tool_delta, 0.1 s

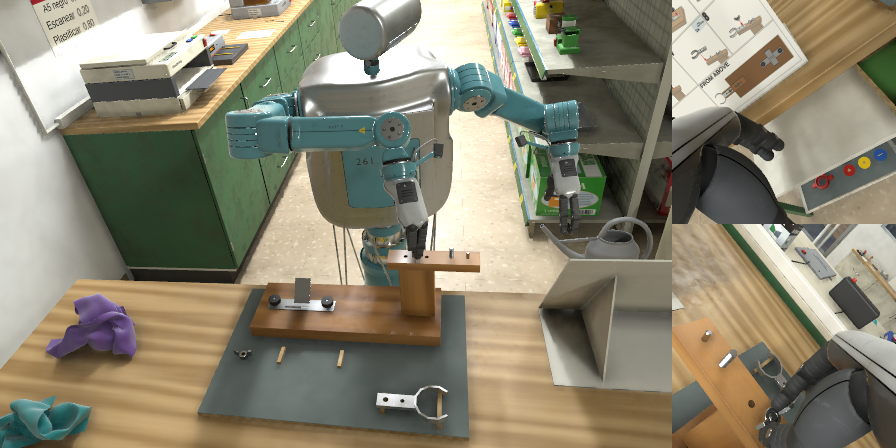R 74 606 743, 0 100 1, 6 1 -100, 5, tips 14 32 124, 16 60 125, 6 44 66. L 433 730 978, -1 99 13, -5 -13 99, 96, tips 15 12 123, 21 -106 124, 4 -106 125. Base. Camera 812, -8 58 81, 99 13 0

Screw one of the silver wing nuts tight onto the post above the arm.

R501500500500500555498t502501500i500499500m500500503 L500500500
